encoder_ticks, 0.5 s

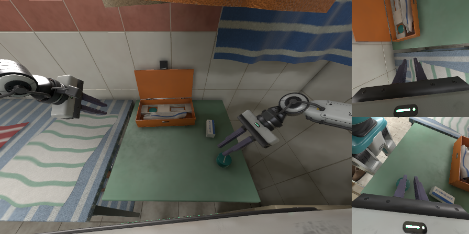R joints 88 76 -107 113 -56 60 -82, 345 -214 79, -13 63 -77, 97 22 1, 24. L joints 106 69 -107 114 -100 57 -45, 529 280 162, 49 -19 -85, -87 2 -50, 24. Torso joints 372. Base. Head -4 49. Camera 148 -6 519, 66 -5 -75, -8 -100 0
3050,2914,833,3334,1407,2735,1113,24,3248,2834,829,3350,905,2694,1535,24,372,0,0,2048,1998,2603

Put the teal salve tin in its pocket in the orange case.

3012,2938,831,3303,1468,2765,1008,24,3249,2832,828,3349,905,2695,1537,24,372,0,0,2048,1998,2603
